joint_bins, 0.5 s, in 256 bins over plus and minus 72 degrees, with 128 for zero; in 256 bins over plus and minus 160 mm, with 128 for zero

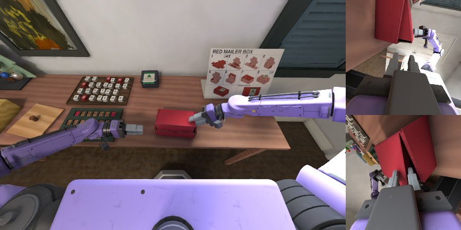R joints 134 51 22 126 3 -29 16, 401 -103 849, 2 77 -64, -33 -60 -73, 26. L joints 82 89 65 126 3 -51 -13, 350 156 856, 7 -98 -21, 1 -20 98, 28. Torso joints 662. Base. Head 0 58. Camera 118 0 1363, 53 0 -85, 0 -100 0

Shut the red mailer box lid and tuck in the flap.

144 76 128 118 127 103 162 131 126 111 134 111 150 146 112 76 128 128 128 128 128 128
